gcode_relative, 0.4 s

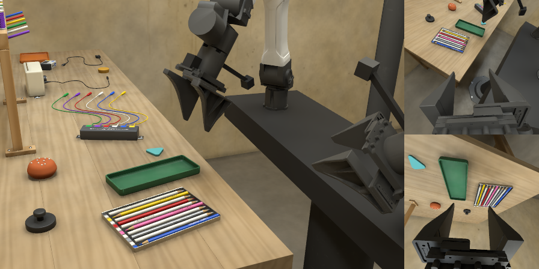R 368 -46 140, 51 17 -84, -31 95 0, 75. L 252 266 192, 36 -71 -60, -76 -60 25, 75. Camera 644 838 489, -28 -88 -38, -95 30 2

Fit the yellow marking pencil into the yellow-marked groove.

M2
